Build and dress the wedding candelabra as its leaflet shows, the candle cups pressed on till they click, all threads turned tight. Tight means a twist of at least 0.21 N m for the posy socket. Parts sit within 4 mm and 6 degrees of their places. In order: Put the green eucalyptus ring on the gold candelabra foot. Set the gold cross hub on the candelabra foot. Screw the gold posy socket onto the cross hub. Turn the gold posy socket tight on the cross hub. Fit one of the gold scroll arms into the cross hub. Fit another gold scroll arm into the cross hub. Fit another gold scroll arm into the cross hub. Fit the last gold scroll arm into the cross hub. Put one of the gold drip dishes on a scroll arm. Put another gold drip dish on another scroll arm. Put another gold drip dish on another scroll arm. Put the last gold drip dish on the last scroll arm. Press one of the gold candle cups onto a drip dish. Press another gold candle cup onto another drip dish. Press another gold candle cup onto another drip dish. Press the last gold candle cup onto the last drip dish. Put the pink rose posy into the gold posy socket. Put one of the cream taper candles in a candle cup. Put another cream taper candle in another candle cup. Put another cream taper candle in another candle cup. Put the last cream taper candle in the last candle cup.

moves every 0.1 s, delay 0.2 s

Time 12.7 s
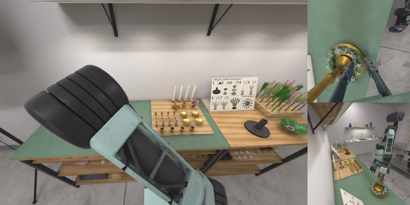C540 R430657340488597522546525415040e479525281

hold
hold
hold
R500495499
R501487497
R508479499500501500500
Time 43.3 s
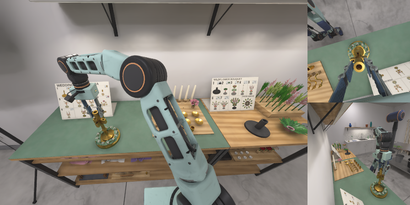C540 R421606355500600498402500481040e497529313

hold
R500500500
hold
R500500500499501500478
hold
R500501500500500500500
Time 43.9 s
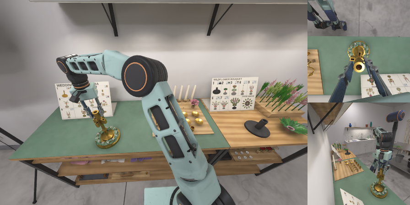C540 R421606355500600499405500468040e498529314

R500500500
hold
hold
R500501500500513500500
R500501500500536500500
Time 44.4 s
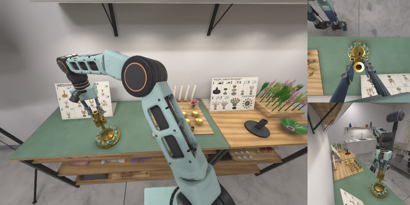C540 R421606355500600499405500468030e498529313

R500501500500552500500
R500501500500558500500
R500501500499558500500
R500501501499557500500
R500501501500557500500
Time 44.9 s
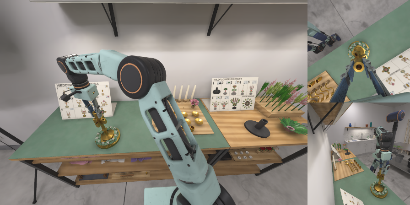C540 R421606355499600499416500555030e495527309

R501501501500558500500
R501501501500557500500
R501501501500558499500
R501501501499558499500
R501501501499557500500
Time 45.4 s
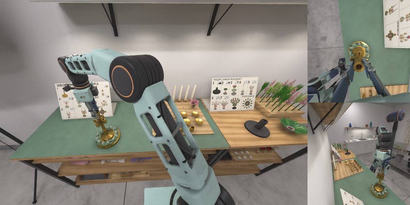C540 R421606356498600500498500600030e493525304

R501501500500558500500
R501501500499557500500
R501501500499557500500
R501501500499558500500
R501502500499557500500
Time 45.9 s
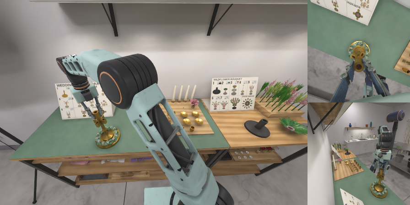C540 R421606356500600501593500538030e489525299

R501502500499558500500
R501502500500558500500e490502490
R501502499500558500500
R501502499500557500500
R501502499499557500500
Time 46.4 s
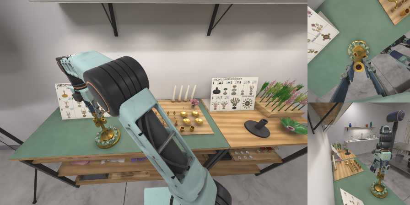C540 R422606356501600501577500436030e484526295

R501502499499557500500
R501502499500558500500
R500502499499553499500
R500502499499544499500
R500502500499531500500
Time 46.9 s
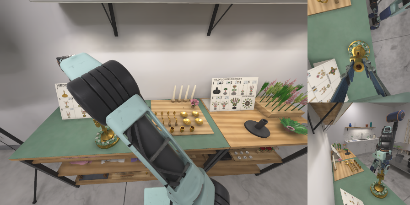C540 R422606356501600500482500402030e481527292

R500502500500514500500
hold
hold
R500502500500500500510
hold
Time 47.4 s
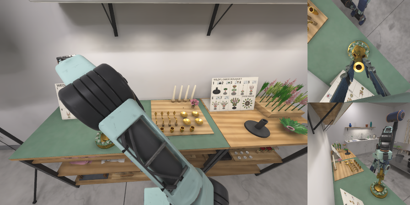C540 R421606355501600500455500411030e479528291

hold
hold
hold
hold
hold
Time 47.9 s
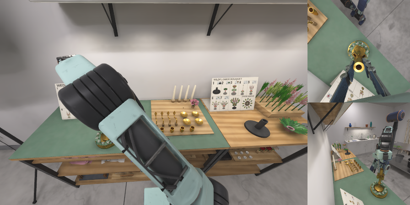C540 R422606355501600500454500411040e479528291

hold
R500499500500495500500
R500500500500475500500
R500500500500454500500
R500500500500444500500
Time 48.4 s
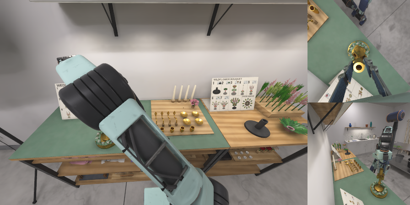C540 R422607355501600500479500402040e480527291

R501500500500444500500
R500500500500443500500
R500500500501443500500
R500499501501443500500
R500499500500443500500
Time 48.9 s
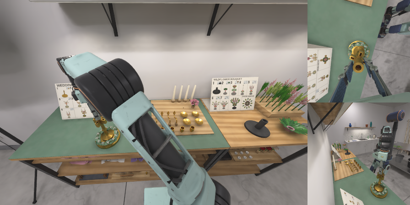C540 R422607355501600501569500428040e484526295

R500500501500443500500
R500501500500443500500
R500500500500442500500
R499500500500442500500
R499500500500443500500
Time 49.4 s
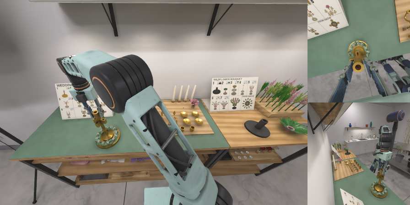C540 R422606356500600501596500527040e489525299

R500500500501443500500e505500505
R500500500501443500500
R499500499500442500500
R500500501500442500500
R500500500500443500500
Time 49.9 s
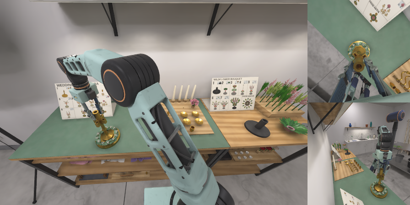C540 R421606355499600501521500598040e492525303

R500500499500443500500
R500500499500442500500
R501500500501443500500
R500500500501443500500
R500500500500443500500
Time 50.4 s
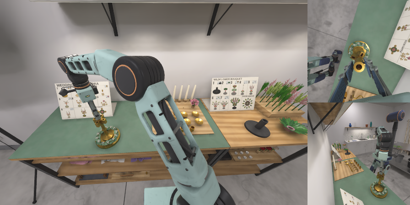C540 R422606355499600500417500555040e495526308

R500501500500444500500
R501500500500451500500
R501500500500462500500
R500500500500478500500
R500500500500492500500
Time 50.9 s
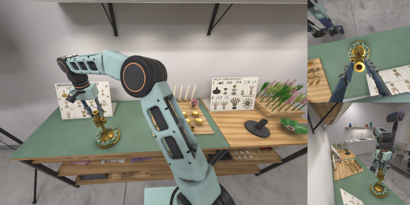C540 R422606355500600499404500471040e498529313

hold
hold
R500500500500501500478
hold
hold
hold
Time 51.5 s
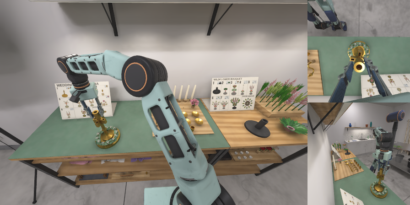C540 R422606355500600499405500469038e498529313

hold
hold
R500501500500504500500
R500501500500524500500
R500501501500545500500
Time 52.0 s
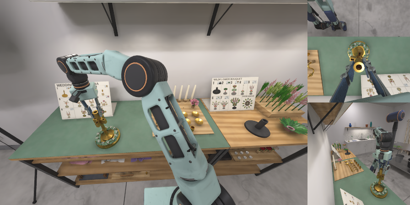C540 R421606355500600499404500471030e498529313

R500501501500556500500
R500501501500557500500
R501501501499557500500
R501501501499558500500
R501501501500557500500
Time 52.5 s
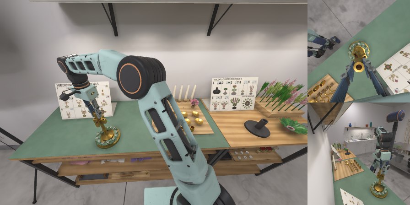C540 R421606355499600499423500564030e495527309

R501501501500558500500
R501502501500557499500
R501502501500557499500
R502502501499557500500
R502502501499557500500
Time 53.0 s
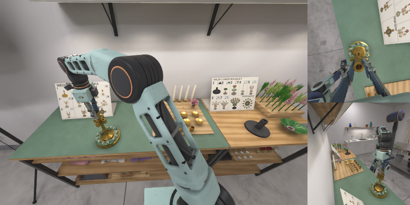C540 R421606356499600501520500598030e492525304

R502502500499557499500
R502502500499557499500
R502502500499558499500
R502502500499557500500
R502502500499558500500
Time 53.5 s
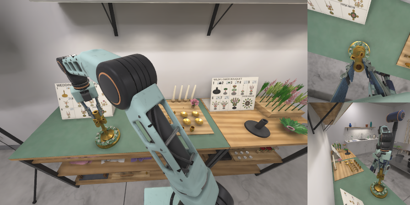C540 R421606356500600502596500528030e489525299

R502502499499557500500e490501490
R501502499499557500500
R501502499499558500500
R501502499499558500500
R501502499500557499500
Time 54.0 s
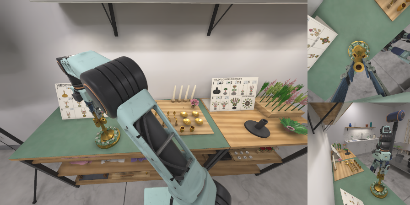C540 R422606356500600501569500428030e484526295

R500502499500557499500
R500502499499557499500
R500502499499549500500
R500502500499539500500
R500502500499523500500
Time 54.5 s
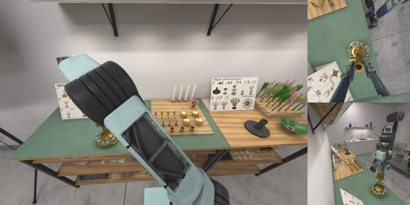C540 R422606355501600500474500403030e480527291

hold
hold
hold
R500502500500499500510
hold
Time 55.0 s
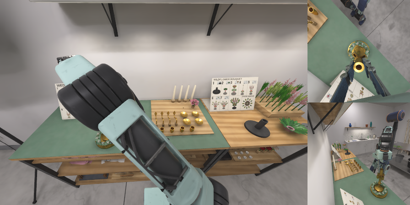C540 R422606355501600500455500411030e479528290

hold
hold
R500500500500487500500
R500500500500464500500
R500499500500448499500
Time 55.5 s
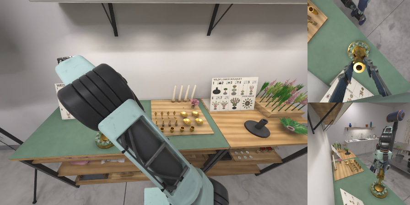C540 R422607355501600500469500405040e480527291

R500499500500443500500
R500500500500443500500
R501501501500442500500
R500500500500442500500
R499500500500443500500
